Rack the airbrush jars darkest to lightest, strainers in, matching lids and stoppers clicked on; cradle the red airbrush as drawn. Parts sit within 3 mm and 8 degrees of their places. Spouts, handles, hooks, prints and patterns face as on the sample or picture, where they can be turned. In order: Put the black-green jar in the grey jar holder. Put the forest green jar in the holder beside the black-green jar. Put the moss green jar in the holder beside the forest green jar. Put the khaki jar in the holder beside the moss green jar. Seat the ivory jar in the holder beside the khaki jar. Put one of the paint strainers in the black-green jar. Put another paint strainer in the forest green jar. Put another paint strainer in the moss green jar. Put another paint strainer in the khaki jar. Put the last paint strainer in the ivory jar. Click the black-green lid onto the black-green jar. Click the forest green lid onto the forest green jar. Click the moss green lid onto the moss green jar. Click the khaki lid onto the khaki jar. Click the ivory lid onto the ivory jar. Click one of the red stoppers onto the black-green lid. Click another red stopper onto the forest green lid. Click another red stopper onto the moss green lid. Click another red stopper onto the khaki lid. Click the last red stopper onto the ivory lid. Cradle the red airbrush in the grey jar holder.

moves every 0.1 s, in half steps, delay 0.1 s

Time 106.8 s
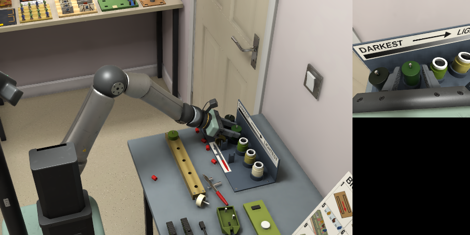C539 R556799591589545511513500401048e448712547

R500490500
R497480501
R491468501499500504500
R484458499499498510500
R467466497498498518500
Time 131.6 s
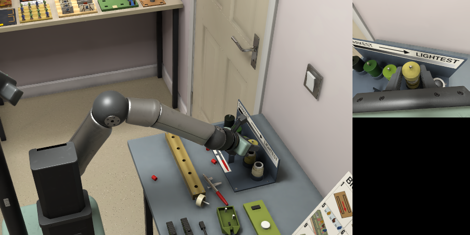C539 R566789561565558549560500420038e452709511

R501514498501500498500
R500522500503500499500
R500524500503500499500
R500520500
R500520500
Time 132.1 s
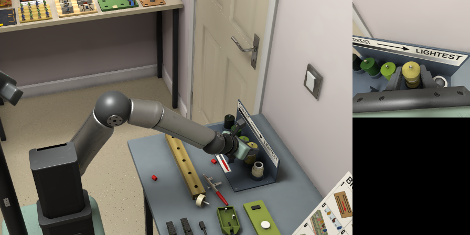C539 R566793561566556550560500420038e454710511

R500522500
R500520500
R500518500
R500518500
R500520500
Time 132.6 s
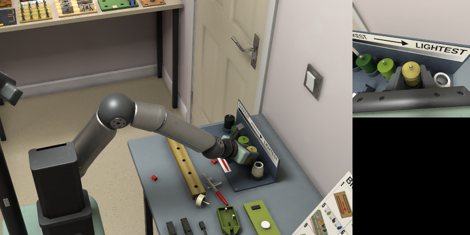C539 R566797561567555551561500420038e457711511

R500520500
R501520498497500503500
hold
hold
hold
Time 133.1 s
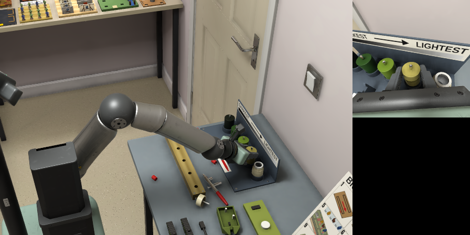C539 R566797561566554551561501421039e457712511

R500504500
R500498500
R500486500
R500476500e489494494
R500478500
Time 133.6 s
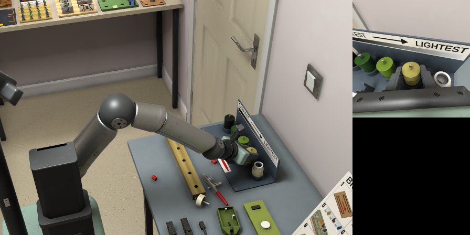C539 R566797561566556550561500420038e457711511

R500486500
R499490502
hold
hold
hold
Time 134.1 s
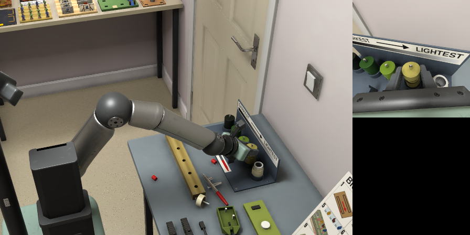C539 R566793561566556550561500420038e455710510

R500502500504500495500
R500502500507500492500
R501502498508500488500
R500504500509500486500
R500512500508500490500
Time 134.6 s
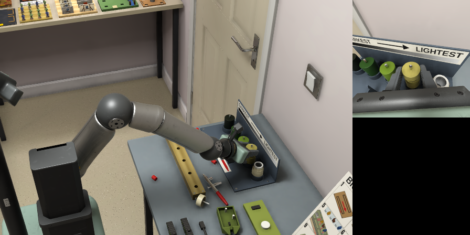C539 R566794561570548553561500420038e455711510

R501518498
R500520500500500500500
R498520499e510506495
R500516500
R500510500
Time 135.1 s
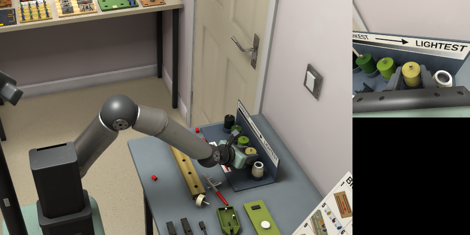C539 R566798560571545554561500420038e458712510

hold
hold
R500512500497500503500
R500516500
R500522500
R501528498498500506500
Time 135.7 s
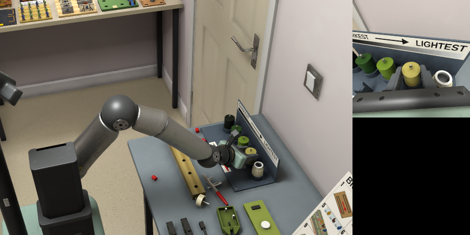C539 R566798561571544554561499420038e459713510

R499530497
R499532497
R499532497495500507500
hold
hold
R499522497495500507500
